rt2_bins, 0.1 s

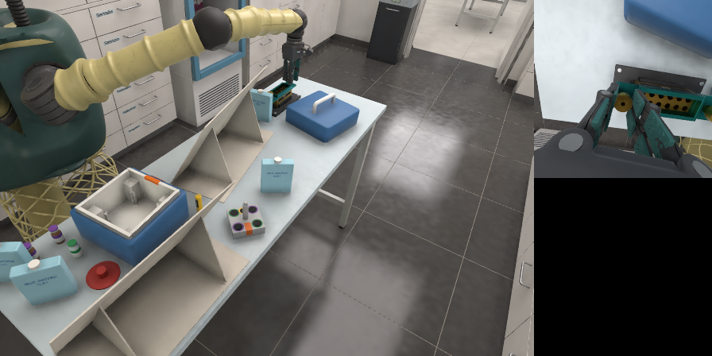R 960 -145 917, 0 1 -100, -94 -35 0, 24. Base. Camera 184 -1340 1589, 37 65 -67, 88 -47 4

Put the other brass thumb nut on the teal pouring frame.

0 128 128 127 128 127 121 255 128 128 128
